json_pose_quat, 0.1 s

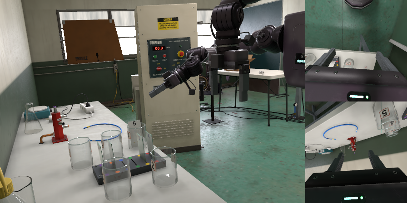R 573 -393 181, 83 -28 -49, 38 92 12, 66. L 513 6 231, 0 0 -100, 0 100 0, 110. Camera 983 556 375, -39 -90 -21, -91 41 -7
{"right": {"position": [0.573, -0.393, 0.181], "rotation": [0.505, 0.198, 0.839, -0.048], "gripper": 0.066}, "left": {"position": [0.513, 0.006, 0.231], "rotation": [0.001, -0.001, -1.000, -0.001], "gripper": 0.110}}

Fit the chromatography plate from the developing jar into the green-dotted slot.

{"right": {"position": [0.598, -0.383, 0.179], "rotation": [0.505, 0.276, 0.814, -0.083]}, "left": {"position": [0.512, 0.007, 0.231], "rotation": [0.000, 0.000, -1.000, 0.000]}}
